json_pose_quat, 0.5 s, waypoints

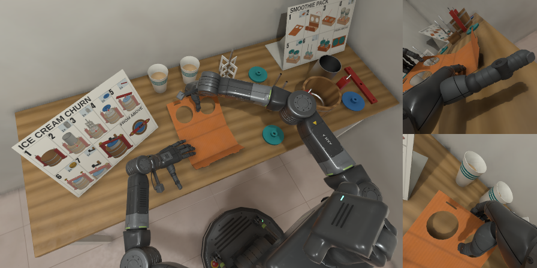R 693 -91 99, -17 3 -99, 97 -19 -17, 65, tips 15 7 124, 21 88 125, 4 87 125, -12 87 122, -28 90 109. L 547 99 -18, -1 -24 -97, 8 97 -24, 96, tips 123 -11 37, 24 -127 112, 4 -137 115, -16 -129 112, -38 -123 85. Base. Camera 286 268 949, 29 -31 -90, -62 -78 8
{"right": {"position": [0.693, -0.091, 0.099], "rotation": [0.064, -0.771, -0.632, 0.054], "gripper": 0.065, "thumb": [0.015, 0.007, 0.124], "index": [0.021, 0.088, 0.125], "middle": [0.004, 0.087, 0.125], "ring": [-0.012, 0.087, 0.122], "little": [-0.028, 0.090, 0.109]}, "left": {"position": [0.547, 0.099, -0.018], "rotation": [0.000, -0.039, -0.992, 0.121], "gripper": 0.096, "thumb": [0.123, -0.011, 0.037], "index": [0.024, -0.127, 0.112], "middle": [0.004, -0.137, 0.115], "ring": [-0.016, -0.129, 0.112], "little": [-0.038, -0.123, 0.085]}, "base": [0.000, 0.000, 0.000]}

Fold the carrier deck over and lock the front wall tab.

{"right": {"position": [0.632, -0.078, 0.152], "rotation": [0.061, -0.771, -0.632, 0.053], "thumb": [0.015, 0.007, 0.125], "index": [0.021, 0.087, 0.125], "little": [-0.028, 0.089, 0.109]}, "left": {"position": [0.546, 0.102, -0.027], "rotation": [0.004, -0.041, -0.994, 0.102], "gripper": 0.090, "thumb": [0.124, -0.011, 0.037], "index": [0.023, -0.123, 0.116], "middle": [0.004, -0.126, 0.122], "ring": [-0.013, -0.126, 0.112], "little": [-0.038, -0.123, 0.086]}}
